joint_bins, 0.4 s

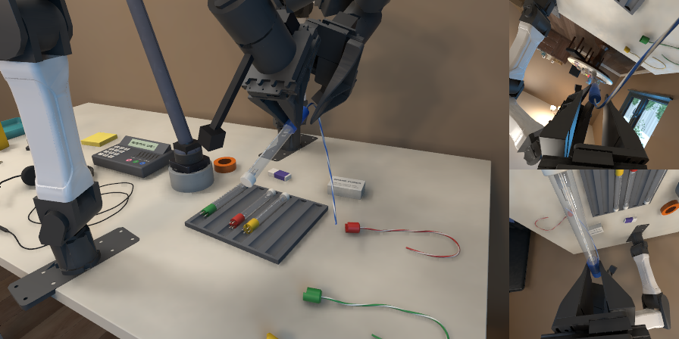R joints 30 5 82 70 51 -56, 326 -56 225, -4 71 -71, -100 -7 -1, 17. L joints 34 0 100 28 43 -9, 323 -23 230, 3 -91 -42, 93 18 -33, 38. Camera 611 -447 387, -61 66 -44, 75 66 -6

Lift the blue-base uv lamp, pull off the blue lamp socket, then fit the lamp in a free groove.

128 128 128 128 128 128 42 128 128 128 128 128 128 53
